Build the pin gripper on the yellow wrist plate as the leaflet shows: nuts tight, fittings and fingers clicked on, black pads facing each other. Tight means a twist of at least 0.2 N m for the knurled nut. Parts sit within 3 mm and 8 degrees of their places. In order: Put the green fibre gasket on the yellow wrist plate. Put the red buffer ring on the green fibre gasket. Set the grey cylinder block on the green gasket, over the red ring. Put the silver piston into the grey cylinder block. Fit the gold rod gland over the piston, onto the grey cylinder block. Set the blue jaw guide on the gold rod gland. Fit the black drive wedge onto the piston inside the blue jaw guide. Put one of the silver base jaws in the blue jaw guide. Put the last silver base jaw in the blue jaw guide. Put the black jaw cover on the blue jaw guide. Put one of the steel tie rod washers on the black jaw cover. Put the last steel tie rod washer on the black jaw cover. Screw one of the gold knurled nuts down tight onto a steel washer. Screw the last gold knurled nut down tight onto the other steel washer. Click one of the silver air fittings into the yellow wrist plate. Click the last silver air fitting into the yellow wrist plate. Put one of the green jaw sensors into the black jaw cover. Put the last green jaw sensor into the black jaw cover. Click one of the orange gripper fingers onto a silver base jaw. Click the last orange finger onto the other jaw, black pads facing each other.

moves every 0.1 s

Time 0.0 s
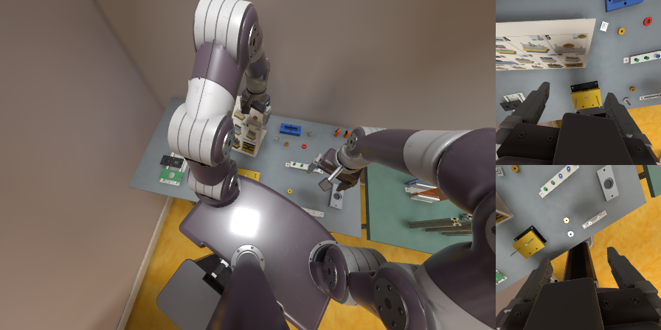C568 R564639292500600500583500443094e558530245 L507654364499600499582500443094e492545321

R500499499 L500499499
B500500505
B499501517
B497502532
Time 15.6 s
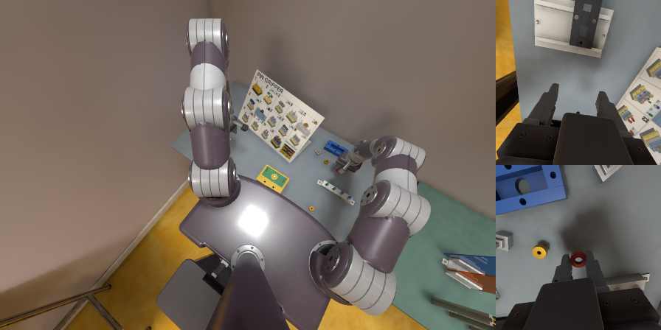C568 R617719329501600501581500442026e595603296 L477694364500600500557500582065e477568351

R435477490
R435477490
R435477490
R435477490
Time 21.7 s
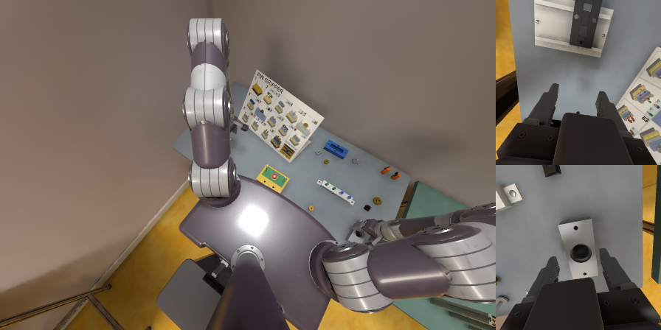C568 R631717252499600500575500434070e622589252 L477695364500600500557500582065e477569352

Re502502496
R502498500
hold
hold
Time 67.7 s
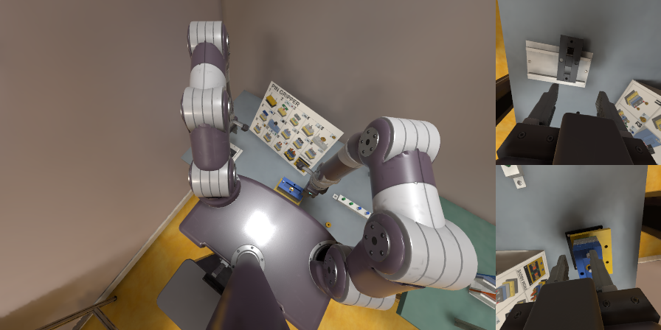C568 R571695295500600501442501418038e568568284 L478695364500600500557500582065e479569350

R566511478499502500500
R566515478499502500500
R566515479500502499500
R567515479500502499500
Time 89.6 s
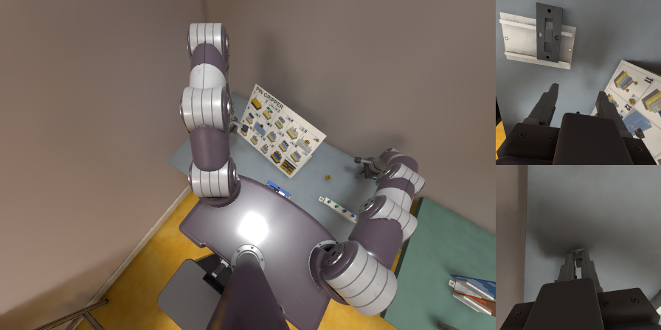C568 R649726323500600500485500401014e611625285 L477695364500600500557500582065e477570350

R499482499
R499465498
R499459499
R499464498
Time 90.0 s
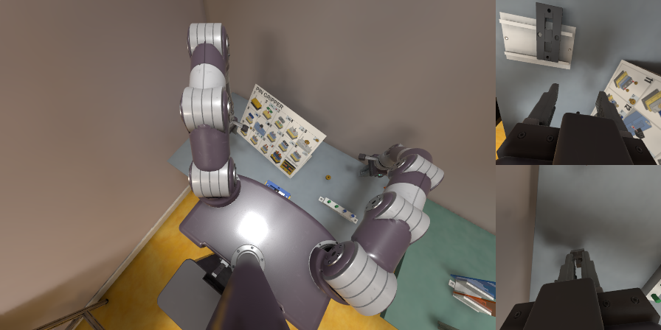C568 R649715323500600501485501401014e612610287 L477695364500600500557500582065e477570349

R499478498
R500492499
hold
hold
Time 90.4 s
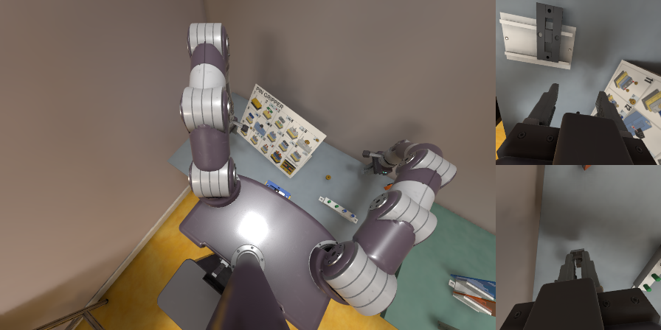C568 R649710323500600500485500401014e612605287 L477695364500600500557500582065e477570350

hold
hold
B498503500
B490512500
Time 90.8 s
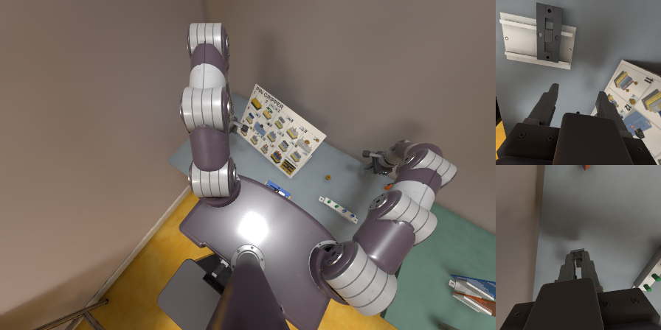C568 R649710323500600500485500401014e611605287 L477695364500600500557500582065e477570350

B481524500
B473534500
B469539500
B470538500
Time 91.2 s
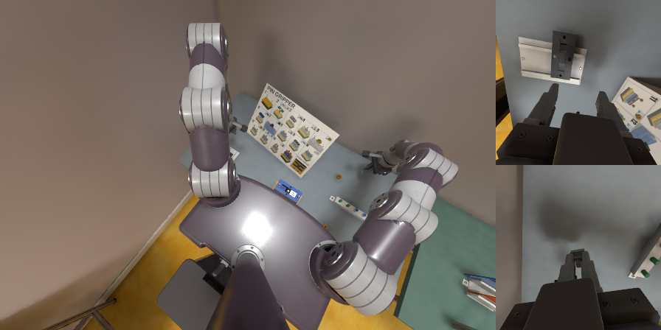C568 R649710323500600500485500401014e611604287 L476695363500600500557500582065e476569349

B474533500
B482523500
B492510500
hold
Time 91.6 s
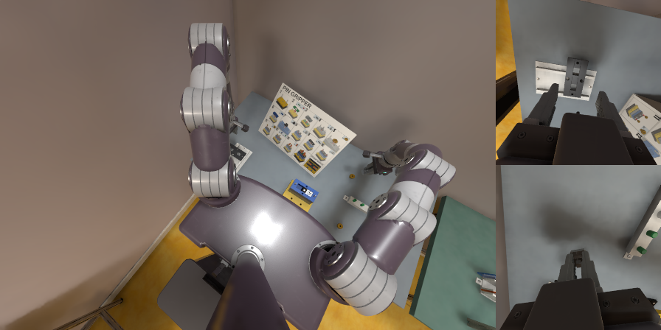C568 R651709323501600500485500401014e615606287 L479695364500600500557500582065e481569350

R504501499
hold
hold
hold
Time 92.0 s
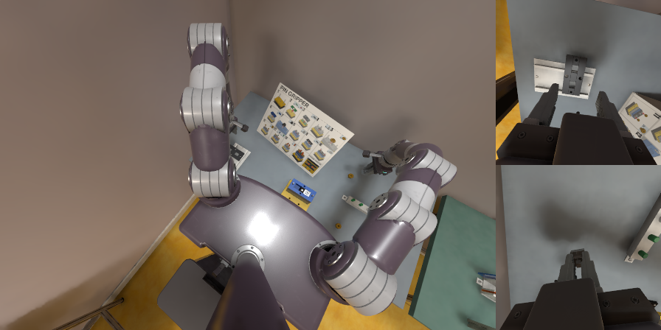C568 R649710323500600500485500401014e611605287 L476695364500600500557500582065e476570349

hold
hold
hold
hold
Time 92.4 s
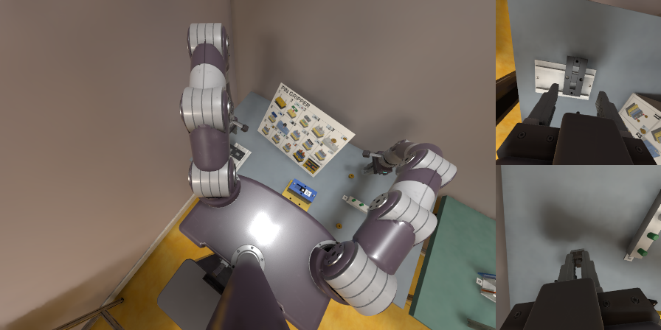C568 R649710323500600500485500401014e612605287 L477695364500600500557500582065e477570350

R483495495500502500500
R463490490500505500500
R447485486500508500500
R437483483500509501500
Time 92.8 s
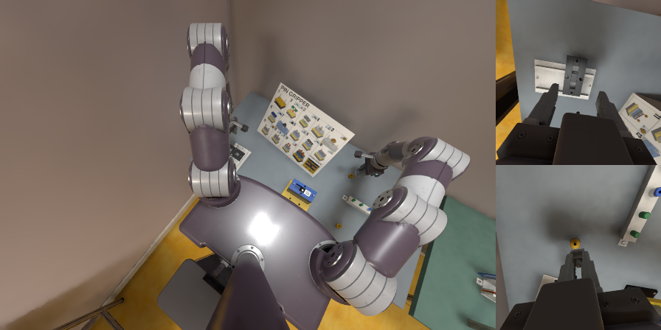C568 R635707320501600501478501402014e607592289 L477695364500600500557500582065e477570349

R434483482499509501500
R433484482499510501500
R433484482499510501500
R434484482500509501500
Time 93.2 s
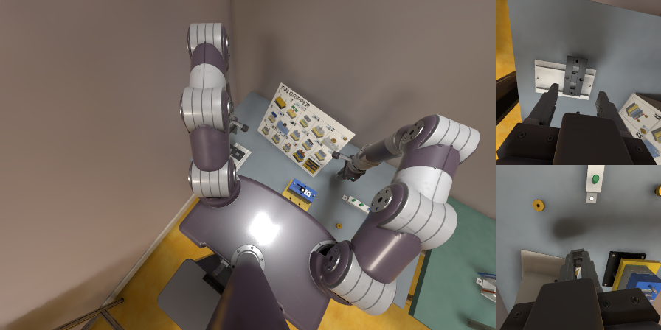C568 R607699313501600500464501407014e592576291 L477695364500600500557500582065e478570350

R433484481500510502500
R433485481499510502500
R435487482499509501500
R439492483500509501500
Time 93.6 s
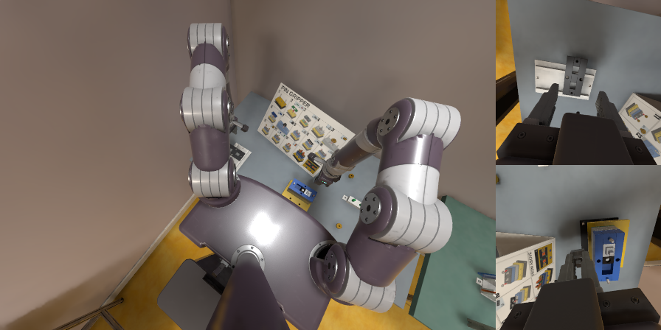C568 R577693306501600500451501413014e573566293 L477695364500600500557500582065e478570350

R451502486500507501500e462500509 Le500500499
R465509490499505500500e471509510
R482506497e484507504
R495501499500501501500e496503499
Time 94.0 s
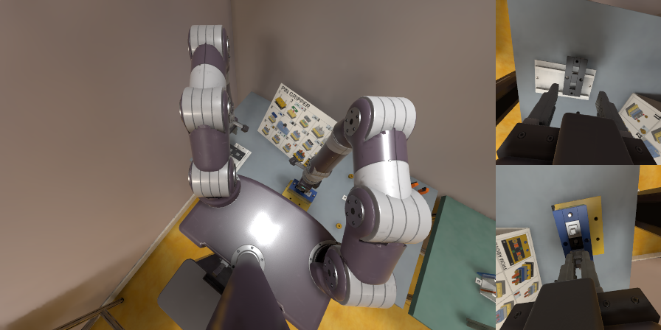C568 R562696302501600500444500417014e560568296 L477696364500600500557500582065e479570349

hold
R500499498
hold
hold
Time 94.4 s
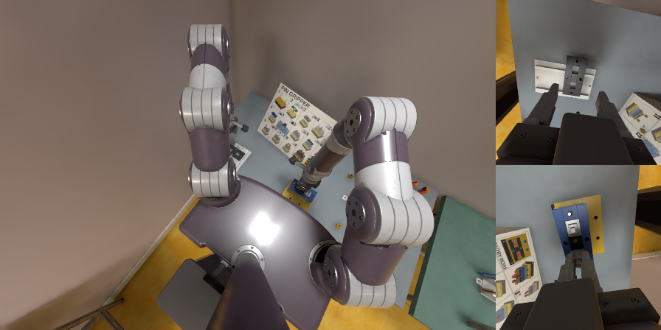C568 R561695302500600500444500417014e560568296 L477696364500600500557500582065e478570349

hold
hold
hold
hold
R501502499
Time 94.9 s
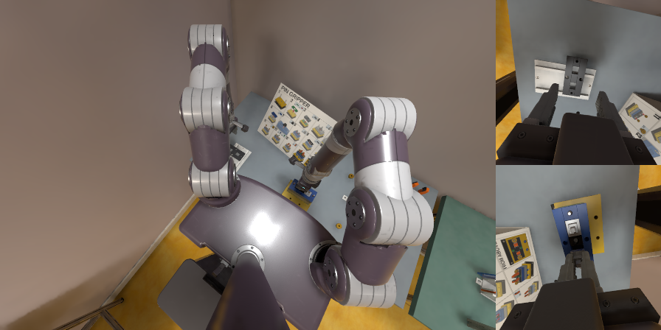C568 R561696302500600500444500417014e560568295 L477696364500600500557500582065e478570349

R502504499
R501506499
R500507499
R500508499
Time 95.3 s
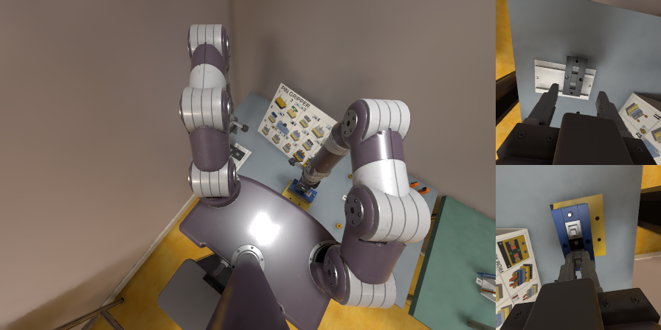C568 R561699302500600499444500417014e560571297 L477696364500600500557500582065e478570349

R500508499501500500500
R499507499
R499506499
R500503499
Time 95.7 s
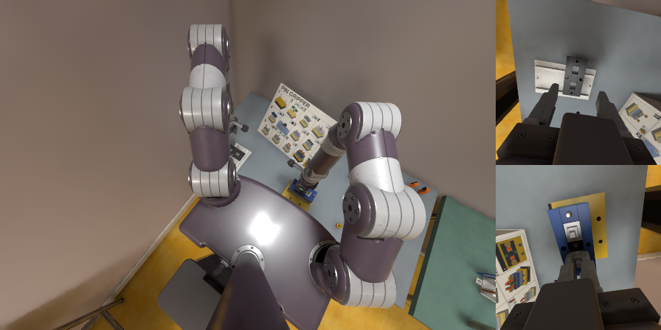C568 R561702302500600500444500417014e560574298 L477696364500600500557500582065e478570349

hold
hold
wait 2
R500500499500500500511 L503512495500500500505
R500497499 L507526491
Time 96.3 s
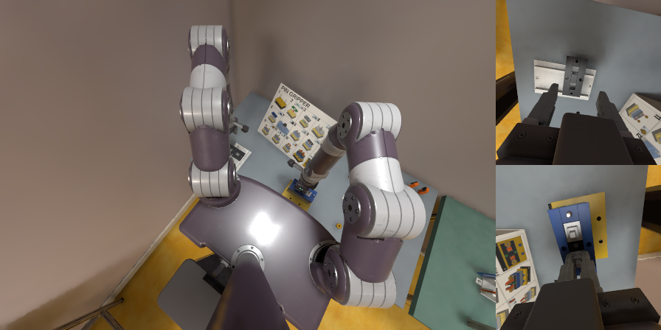C568 R561702302500600500444500417023e560574299 L478698363500600500557500582070e479572350

R501485498 L510538489
R503474496 L511543488501499500500
R510477488 L509538487
R519485479 L507527490
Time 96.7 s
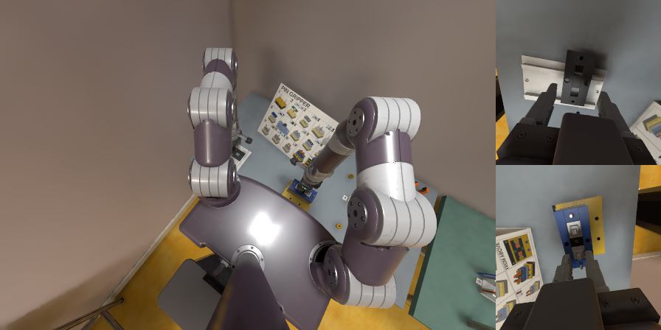C568 R563694300500600500444500417025e562566294 L482716358500600500557500582070e482588355

R532494468 L504514494
R542501459
R546504455 L501499499500500500500
R547505453
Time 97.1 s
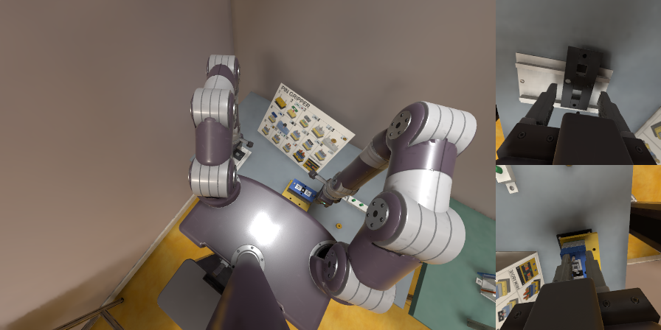C568 R580693285499600501444500417025e581566288 L483720358500600500557500582070e483592356

R547505452
R547504452
R546504453
R544504455
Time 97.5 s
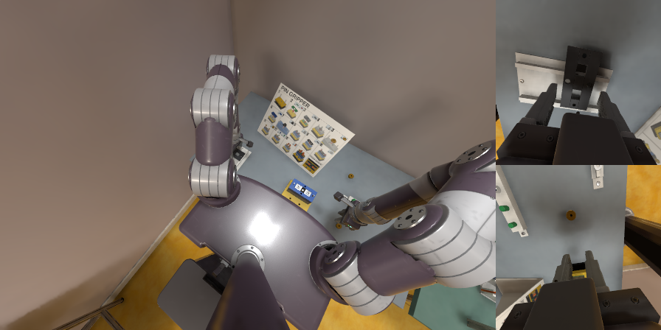C568 R600695264499600501444500417025e607568269 L483720358500600500557500582070e483592356

R536503463
R526501473
R514500486 L499499499
R504500496
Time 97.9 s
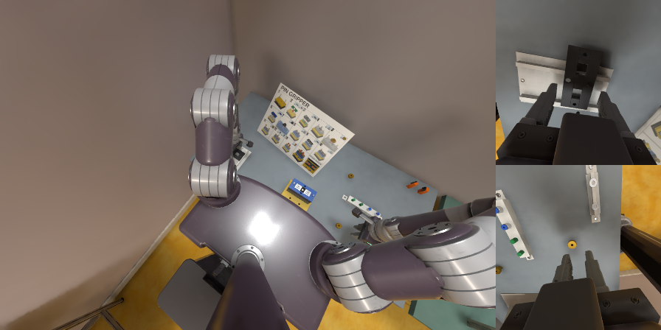C568 R611696253499600501444500417025e616569255 L483719358500600500557500582070e483592356

hold
hold
hold
L500499499
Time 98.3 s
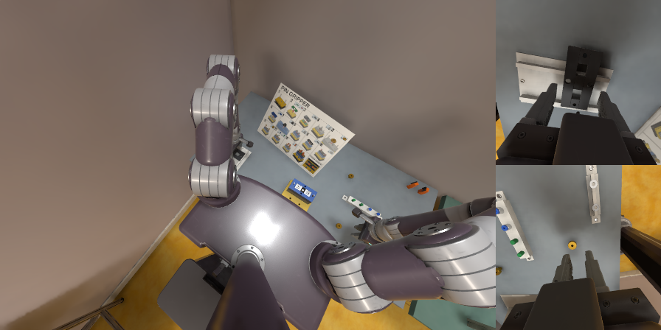C568 R612696253500600500444500417025e616569255 L483719358500600500557500582070e483592356

L500504499
L499512499
L498515499
L499512500
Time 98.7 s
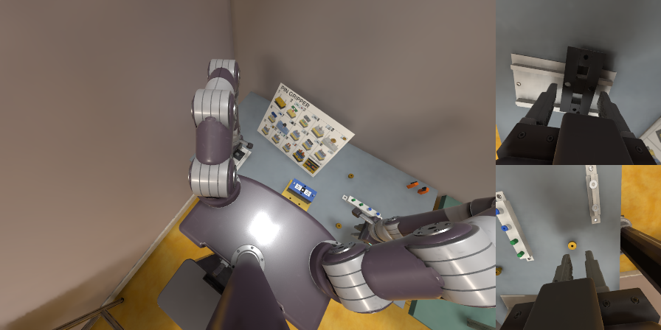C568 R612696253500600500444500417025e616569255 L482724358500600500557500582070e483597357

L500506499
hold
hold
L499499499500500500460
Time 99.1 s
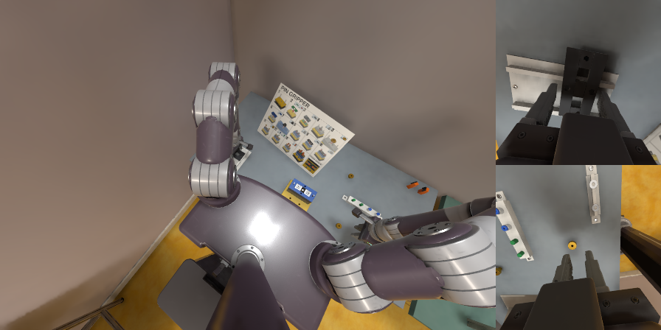C568 R612696253500600500444500417025e616569255 L483726358500600500557500582070e483599357

L499499500500500500460
L500499500500500500460
L500499499500500500490
L499499499500500500490
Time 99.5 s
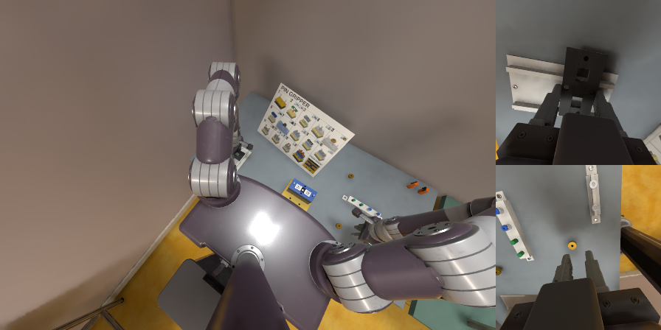C568 R612696253500600500444500417025e616569255 L482726358500600500557500582056e483598357

L499499499500500500490
hold
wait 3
L505486496
L512473490
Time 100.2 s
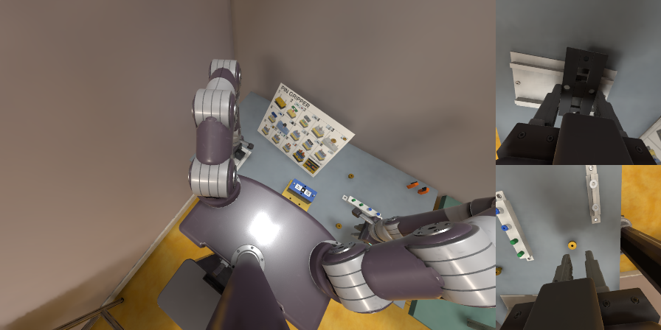C568 R612696252500600500444500417025e617569255 L484722356500600500557500582056e484596356

L526472479
L540476470
L549477463
L553476460500500499500
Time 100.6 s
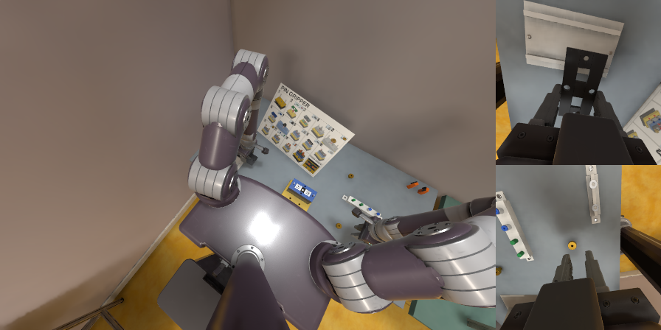C568 R612697253500600500444500417025e616569255 L502711343498600500556500583056e501585349

L554476458
L554476459499500498500
L553476459
L553477459
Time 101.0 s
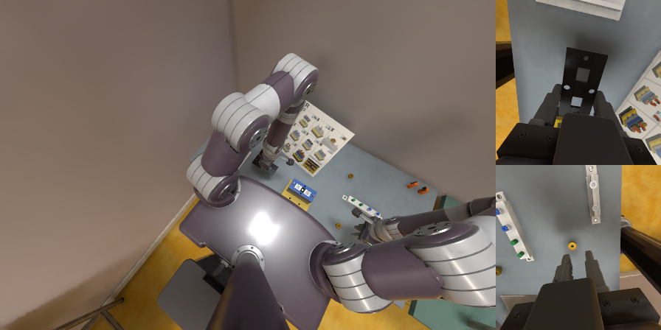C568 R612697253500600500444500417025e616569255 L526700326499600501556500583056e525575329

L553478459
L553481459
L554488459498500499500
Re501500500 L554494460e516500456
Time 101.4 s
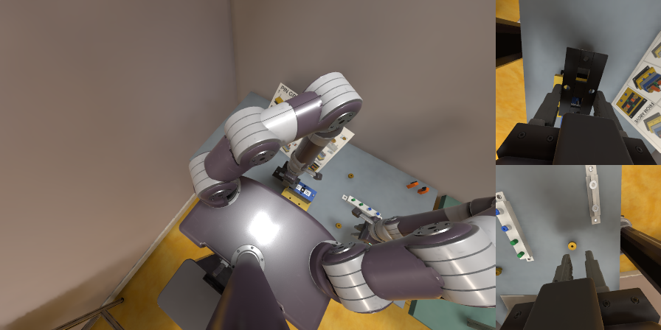C568 R612696253500600500444500417025e616569255 L549695308499600500556501583056e540568308

L548496467
L535498475
L516500486
L505499496
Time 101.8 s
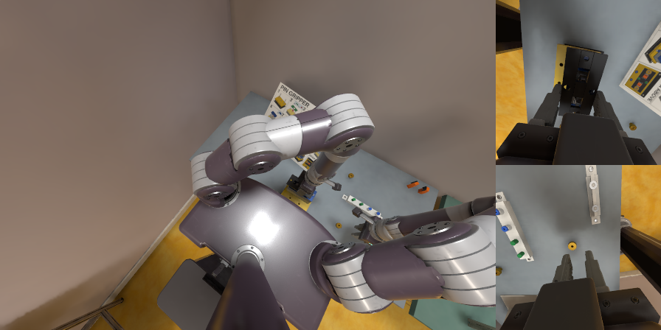C568 R611696253500600500444500417025e616568256 L561694300499600500556500583056e543569296

L500499499
hold
hold
hold
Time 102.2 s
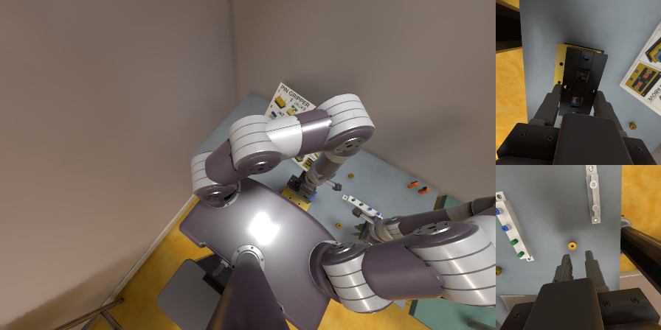C568 R612696253500600500444500417025e616568255 L562694300500600500556500583056e543569296

L499499500
hold
L498499501
L497499501
